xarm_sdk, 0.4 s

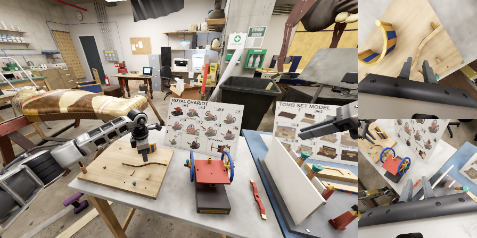R 480 -288 286, 38 49 -79, 79 -61 0, 24. L 498 258 59, 0 0 -100, -84 -55 0, 28. Base. Camera 129 18 490, 86 17 -49, 20 -98 0
right.set_servo_cartesian([479.5, -287.5, 285.9, 179.8, -38.1, 52.5])
right.set_gripper_position(188)
left.set_servo_cartesian([497.9, 257.6, 59.0, -179.9, -0.1, -56.7])
left.set_gripper_position(219)
base.move(0.0, 0.0, 0.0)

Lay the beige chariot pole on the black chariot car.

right.set_servo_cartesian([479.6, -287.4, 285.7, 179.7, -38.1, 52.6])
left.set_servo_cartesian([498.0, 256.9, 30.4, -180.1, -0.2, -56.8])
